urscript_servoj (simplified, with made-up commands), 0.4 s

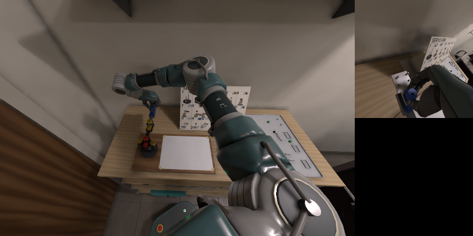R joints 94 21 -109 72 75 -103 140, 620 -151 208, 0 0 -100, 1 -100 0, 13, tips 5 32 123, 24 60 125, 5 62 125, -10 40 59, -21 40 53. Torso joints 772. Base. Head -29 50. Camera 122 -41 689, 56 -31 -77, -49 -87 0
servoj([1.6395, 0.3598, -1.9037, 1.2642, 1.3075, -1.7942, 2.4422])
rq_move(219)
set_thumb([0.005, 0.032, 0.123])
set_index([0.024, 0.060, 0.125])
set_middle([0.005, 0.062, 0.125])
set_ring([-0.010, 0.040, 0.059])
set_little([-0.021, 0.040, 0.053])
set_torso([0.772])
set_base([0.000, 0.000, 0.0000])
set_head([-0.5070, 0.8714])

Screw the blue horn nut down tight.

servoj([1.6405, 0.3297, -1.9120, 1.1988, 1.3669, -1.8222, 2.5049])
rq_move(255)
set_thumb([0.024, 0.063, 0.109])
set_index([0.021, 0.044, 0.119])
set_middle([0.005, 0.044, 0.116])
set_ring([-0.010, 0.041, 0.057])
set_little([-0.021, 0.041, 0.051])
set_torso([0.771])
set_base([0.000, 0.000, 0.0001])
set_head([-0.5058, 0.8721])
